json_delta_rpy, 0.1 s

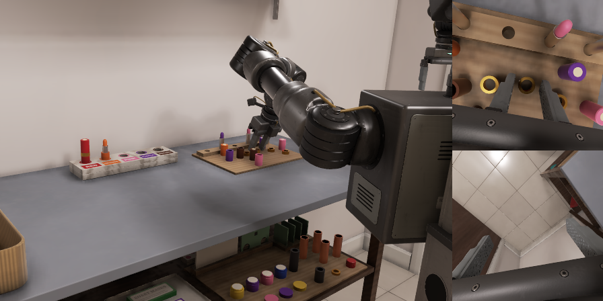R 572 -312 263, 0 0 -100, 0 100 0, 110. L 698 239 26, 36 20 -91, 47 -88 0, 37. Base. Camera -761 623 460, 94 -18 -29, -17 -98 5

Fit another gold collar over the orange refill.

{"left": {"position": {"x": 0.0, "y": -0.1, "z": -0.4}, "grip": 0.00}}
